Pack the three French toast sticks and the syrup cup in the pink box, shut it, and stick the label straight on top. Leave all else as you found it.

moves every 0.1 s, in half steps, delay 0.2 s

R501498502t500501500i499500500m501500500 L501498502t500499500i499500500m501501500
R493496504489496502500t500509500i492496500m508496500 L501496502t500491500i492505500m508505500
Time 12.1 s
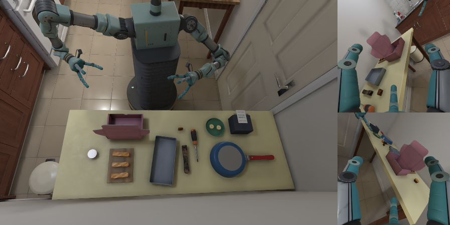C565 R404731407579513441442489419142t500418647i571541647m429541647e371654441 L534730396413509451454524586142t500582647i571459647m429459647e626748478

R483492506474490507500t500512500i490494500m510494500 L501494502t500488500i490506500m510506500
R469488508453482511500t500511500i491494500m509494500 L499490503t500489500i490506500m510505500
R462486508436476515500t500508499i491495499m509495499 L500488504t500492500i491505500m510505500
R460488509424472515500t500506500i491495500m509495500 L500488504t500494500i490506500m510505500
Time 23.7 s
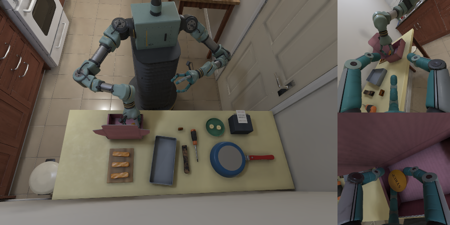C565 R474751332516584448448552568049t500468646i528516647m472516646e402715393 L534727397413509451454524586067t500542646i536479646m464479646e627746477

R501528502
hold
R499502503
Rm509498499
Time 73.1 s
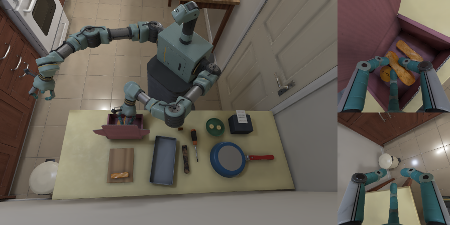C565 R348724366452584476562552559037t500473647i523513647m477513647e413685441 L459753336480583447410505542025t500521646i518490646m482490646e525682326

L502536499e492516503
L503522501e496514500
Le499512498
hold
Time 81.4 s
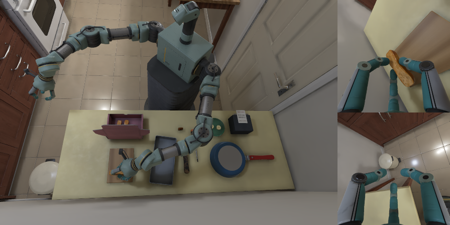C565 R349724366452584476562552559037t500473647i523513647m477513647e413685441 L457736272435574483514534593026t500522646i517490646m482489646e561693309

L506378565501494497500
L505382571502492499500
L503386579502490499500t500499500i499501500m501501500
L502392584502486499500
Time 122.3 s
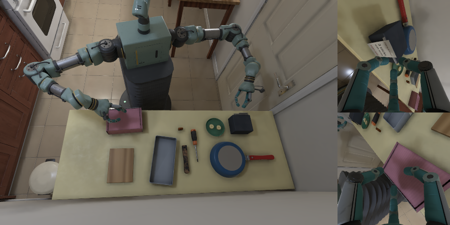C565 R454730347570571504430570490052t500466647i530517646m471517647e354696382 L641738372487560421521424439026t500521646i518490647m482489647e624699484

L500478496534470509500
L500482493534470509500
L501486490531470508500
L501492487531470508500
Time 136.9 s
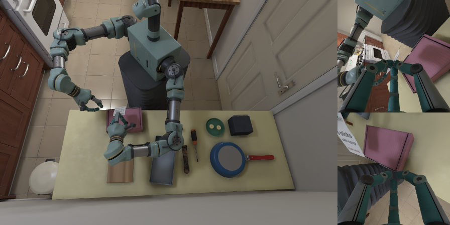C565 R424729355551586493415552512012t500486647i512507646m488507647e383683429 L456714336490541591589545489000t500506646i507495647m493497645e526710304

R551504494 L508554512499500503500
R569506489 L511578514500500504500
R573506489 L513584513499498506500
R575508490500498500500 L513580513
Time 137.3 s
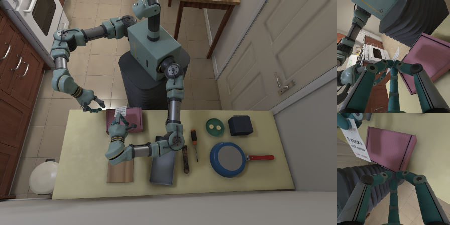C565 R430730354551586493415552512012t500486647i512507646m488507647e384684427 L456722337490541591588546489000t500506646i507495647m493497645e528714305

R574512493 L509572511499500503500
R571518500 L503556505
R567522505 L502544499
R565528508 L501534497
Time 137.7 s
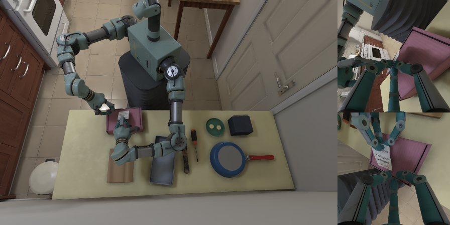C565 R445733352551586494415552511012t500486647i512507646m488507647e388685421 L458737338489540591587548490000t500506646i507495647m493497645e532720306

R563532509 L502530496
R551536510 L502526496
R539536508 L502524496
R522526508 L501516497
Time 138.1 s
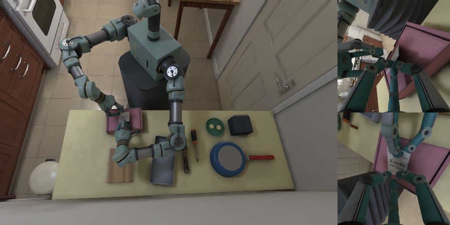C565 R455738353551586494415552511012t500486647i512507646m488507647e390690418 L458742337489540591587548489000t500506646i507495647m493497645e532722307

hold
hold
R499496503498500501500 L500496504
hold
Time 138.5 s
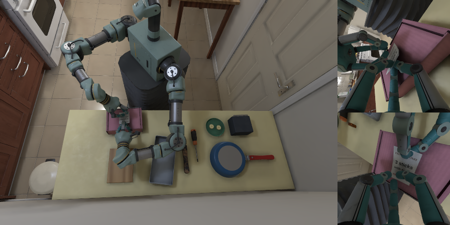C565 R457742353551586494415552511012t500486647i512507646m488507647e391692417 L458745336489540591587548489000t500506646i507495647m493497645e532723307

hold
hold
L499496503
L499494503
hold
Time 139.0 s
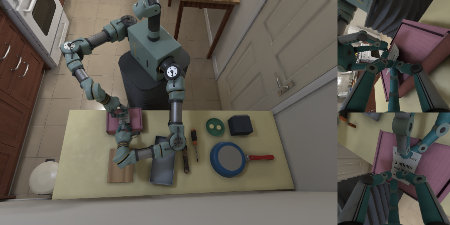C565 R457742353551586494415551511012t500486647i512507646m488507647e391692417 L458745336489540591587548489000t500506646i507495647m493497645e532723307

hold
hold
R499504503 Lt500494497i491506495m508504496
R499508503 Lt500498499i497502498m503501499
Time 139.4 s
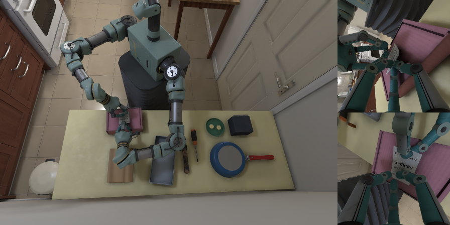C565 R457742353551586494415551511012t500486647i512507646m488507647e391692417 L458744336489540591587548489000t500506646i507495647m493497645e531722307

R499516503 Lt500501500i501500500m499500500
R499516503 Lt500502500i502499500m498499500
R500518504 Lt500502500m499499500
R502516503 Lt500502500m500499500
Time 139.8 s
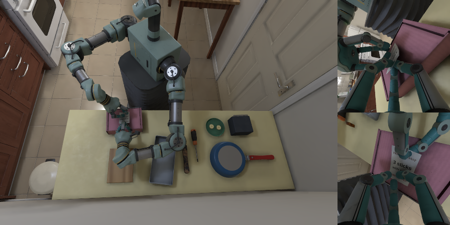C565 R457745353551586493415551511012t500486647i512507646m488507647e390693417 L458744336489540591587548489001t500507646i508495647m492497645e531722307

R502514503
R501510502
L501498502
L502498499t500501500
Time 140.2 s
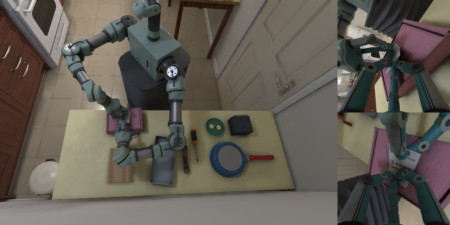C565 R457747353551586493415552511011t500486647i512506645m488505646e390695417 L458744336489541591587548489002t500508646i509494647m492497645e531722307

R502504503i501502502m499502501 L501498494
Ri501503502m499503501 L502496492t500501500
L502496489
Ri501505502m498504502 L503494486
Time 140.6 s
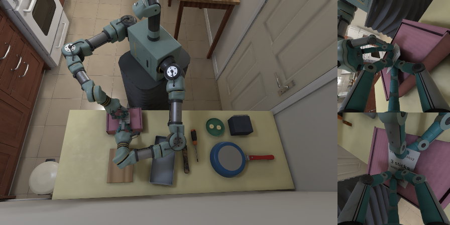C565 R457747353551586493415552511010t500486647i512504646m489505646e390695417 L458745335489540591587548489004t500510646i509494647m492497645e531722307

Rm498504502 L504494483
Ri500507502m497505502 L504496483
L503496479
Ri500508502m496504502 L503496479t500498500
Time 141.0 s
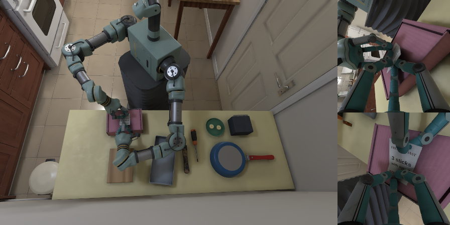C565 R457747353551586493415552510010t500486647i512504646m490506646e390695417 L459744333489540591587548489004t500511646i509494647m492496646e531721307

hold
Ri500508502 Lt500497499
Rm496503502 Lt500500499i501499500
R499504506i501509502
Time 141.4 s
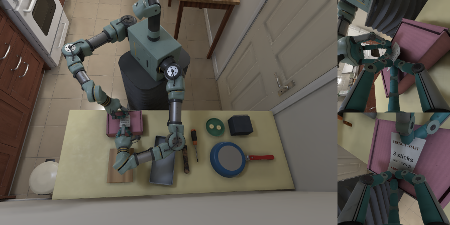C565 R457747353551586493415552510011t500486647i512505646m489507646e390695417 L459744329488540591587548490003t500509646i509494647m492496646e530720306

Rm495503502
Lt500501500m499500500
Ri501510503 Lt500501501i500501500m499499501
R503504501502502499500m495503503 Lt500501501
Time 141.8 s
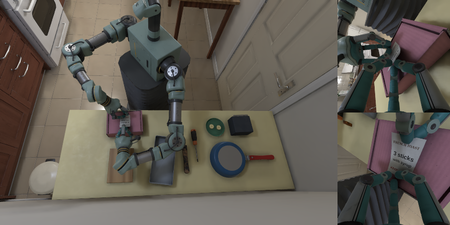C565 R457747353551586493415552510011t500486647i511505646m488507646e390695417 L459744329489540591587548489005t500510646i510493647m492496645e530720306

R506502494 Lt500501501m499499501
R509502485500504500500
R510504475501502502500i504509503 L501498502m499499500
R509506470i506508503m498503501
R507508470i508508503m500503501
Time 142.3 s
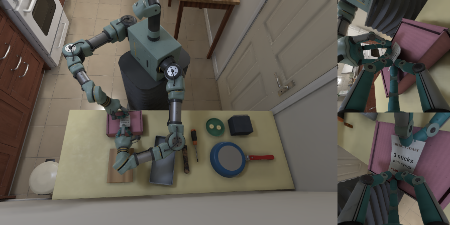C565 R458746351552585493415552512012t500486647i507509646m485507648e392695415 L459744330489541591587548489006t500511647i510494647m491495646e530720306

R505510478m502503500
R503512486i510507504m502504500
Ri510507505m503504500 L499496503
Ri511507505
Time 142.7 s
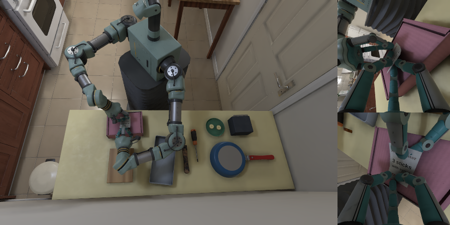C565 R459746346551586493415552512012t500486647i507509645m484506647e395695412 L459744329489540591587548489007t500511647i510494647m490494646e530720306

Ri513507506m505505500 L501498497
Ri514507506 L501498494
Ri515506506m506506500 L501496494
Ri514507506m504506500 L501496494
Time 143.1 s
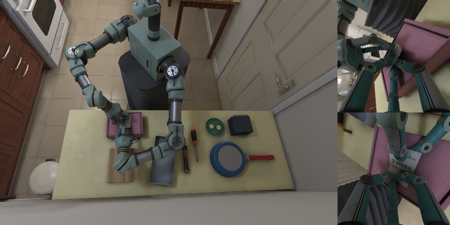C565 R459747346551586493415552512012t500486647i508508645m485506647e396695412 L459744329489541591587548489007t500511647i510494647m490494646e530720306

L501496494
R503510501i515507506 L502496492
L502494492
Ri515507507m504507500 L502494489
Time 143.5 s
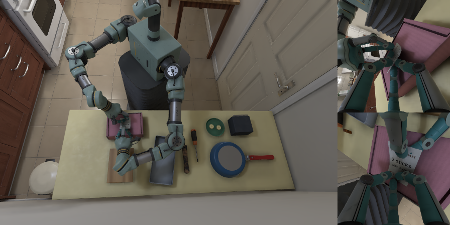C565 R459747346551586493415552512011t500486647i510507645m487506647e396695412 L459744327489541591587548489007t500511647i510494647m490494646e529719306

Ri515508507 L502494485
Ri515508507 L503494482
Rm504507500 L502494485
Ri516509507 L502496492
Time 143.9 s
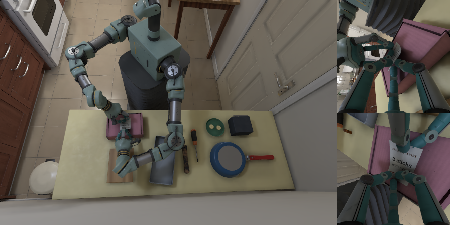C565 R459747346551586493415552512011t500486647i511506646m488506647e396695412 L460743324489541591587548489007t500511647i510494647m490494646e528718306

Ri516509506 L501496497
hold
Ri516510506
hold
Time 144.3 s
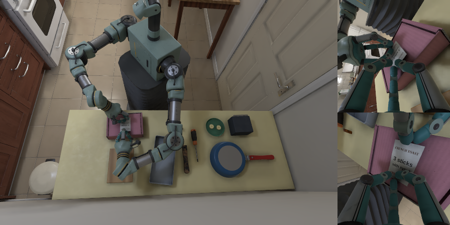C565 R459746346551586493415552512012t500486647i513505647m490508646e396695412 L460743323489541591587548489007t500511647i510494647m490494646e527717306

Ri513512506
R500510500m500505501 L501496502498498501500
R487506487i513513506 L507488488497496499500
R476504473i512513506m499505501 L515478476494492499500
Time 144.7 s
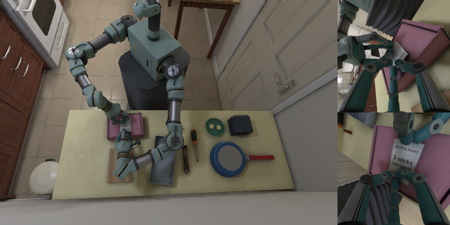C565 R459746346551586493415552512012t500486647i514505647m490508646e396695412 L460743323488541591587548489007t500511647i510494647m490494646e528717306

R479502456500500500500i511514505m498504501 L523466466492486495500
R490504447 L528462466490482495500
R501504442i510514505m497503502 L530462473488480493500
R509506444m498501501 L532466484487478494500
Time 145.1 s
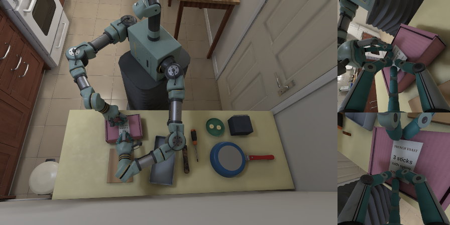C565 R456746340552585493415552512013t500486647i514506647m490510646e399695409 L463739318484544588588547493007t500511647i510494647m490494646e532713305

R523506459i510512504 L532468491487478494500
R540508477m498500501 L532470494487478494500
R551508498m498499501 L531470497487478494500
R552508514i510510504m498498500 L531470497487478494500
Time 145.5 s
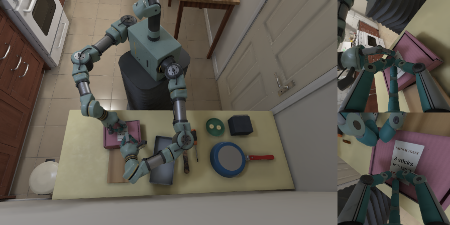C565 R458746331551585493415552512015t500486647i513508647m489511647e407694403 L468734314474552582590543501007t500511647i510494647m490494646e543710306

R537508536m498497500 L531470497487478494500
R520508554i508508504m500497499 L531472497487478494500
R506508565i505508504 L531472497487478491500
R498504568i500509503 L529472498488478493500
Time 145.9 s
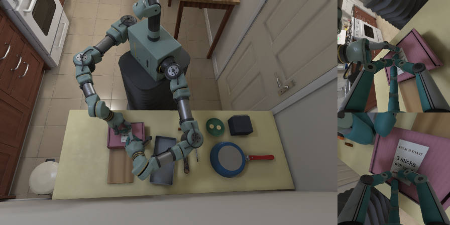C565 R465746333551586492415551512018t500486647i519509648m486508647e405694404 L473729313465559573591540510007t500511647i510494647m490494646e553707308

R495484551i497508502 L525476498490482495500
R494464532i495508500m501500500 L519480500491486497500
R499464513i493507499 L512488500
Ri493497497
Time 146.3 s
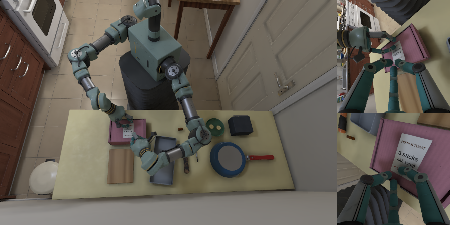C565 R464744343551586492415552512019t500486647i521512651m487507647e399693409 L478725311459566564591538519007t500511647i510494647m490494646e561703310

Ri494493497 L502496503500498500500
R499496503
Ri498496498
Ri499498499
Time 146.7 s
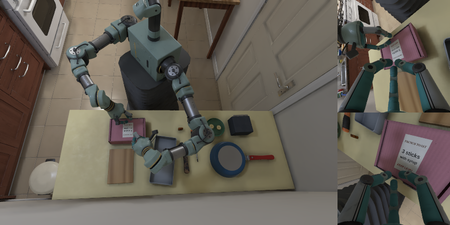C565 R464741343551586493415552512014t500486647i513510648m488507647e399691409 L479724311458567561590538521007t500511647i510494647m490494646e562703310

R503498501500502500500 L499498503
R511502488498514494500
R522506474498528489500
R524514463496534486500
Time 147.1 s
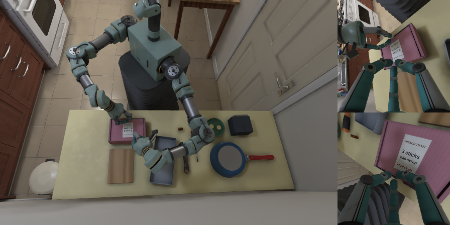C565 R465741342552585492416552514012t500486647i512507647m488507647e399692409 L479724311458567561590538521007t500511647i510494647m490494646e562703310

R521518463496532486500
R514524474495522489500
R507526488
R502520499
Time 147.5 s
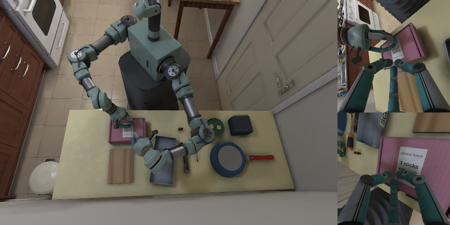C565 R468744335556580480425559528012t500486647i512507647m488507647e400698408 L479724311458567561590538521007t500511647i510494647m490494646e562703310

R499508503
R501492497
R502480485
R506478454i501502501
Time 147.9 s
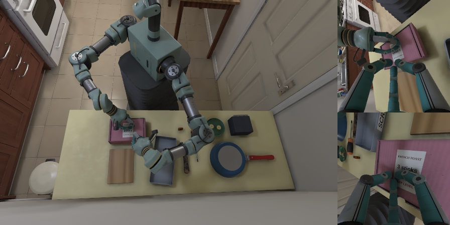C565 R468746335556580478426560529011t500486647i512506646m488506646e400700408 L479724311458567561590538521007t500511647i510494647m490494646e562703310

R507488429
R507506441
R502516470
R500516496
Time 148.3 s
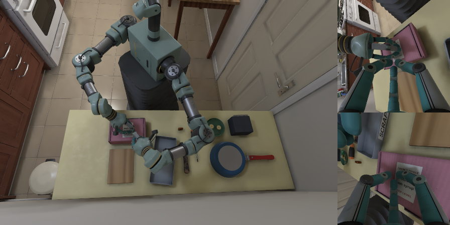C565 R469745324556580479426560529012t500486647i512507647m488507646e408699402 L479724311458567561590538521007t500511647i510494647m490494646e562703310

hold
R496494505
R488482503
R464480499
